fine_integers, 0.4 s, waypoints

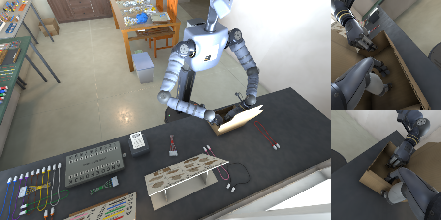R 477 -124 48, 1 2 -100, 5 100 2, 6, tips 16 36 122, 23 57 124, 7 57 122, -10 43 56, -22 41 51. L 479 33 17, 2 0 -100, -3 100 0, 25, tips 14 -27 124, 24 -67 125, 6 -67 125, -10 -40 66, -21 -39 59. Base. Camera 848 -732 1012, -54 28 -80, 44 90 2
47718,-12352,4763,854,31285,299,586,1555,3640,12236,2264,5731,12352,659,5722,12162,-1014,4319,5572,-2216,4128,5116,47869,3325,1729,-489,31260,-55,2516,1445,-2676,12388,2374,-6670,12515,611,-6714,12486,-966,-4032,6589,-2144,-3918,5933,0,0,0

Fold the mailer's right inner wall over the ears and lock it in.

47822,-12435,2046,847,31402,-7,17,1830,5784,11392,2147,4949,12086,599,5169,11979,-1028,4321,5612,-2186,4128,5129,47679,3624,47,-505,31401,3,3579,1925,-2105,12483,2373,-7565,12614,611,-6814,12486,-968,-4034,6559,-2107,-3903,5887,0,-1,1
